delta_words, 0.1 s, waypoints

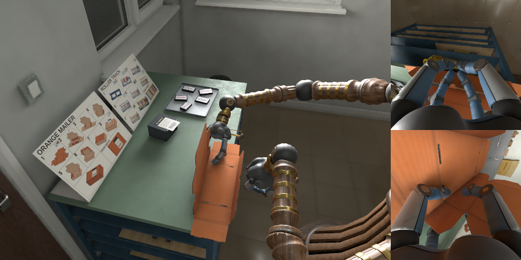R 51 925 823, -32 56 -76, -74 -65 -17, 45, tips 0 -31 178, 32 0 178, 0 33 179, -33 0 179. L 226 909 664, -19 94 29, 48 35 -80, 15, tips 0 18 178, 18 1 179, 0 -17 179, -18 0 179. Base. Camera 1783, -1 67 74, 100 2 0

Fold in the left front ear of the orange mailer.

R right 2 down 7 near 2 tipaway 0 open 16t500481505i501500500m504497498r500500500 L left 11 down 4 near 39 tipaway 11 tipright 7 close 2t500499500i499499500m500501500r501500499 B500500500
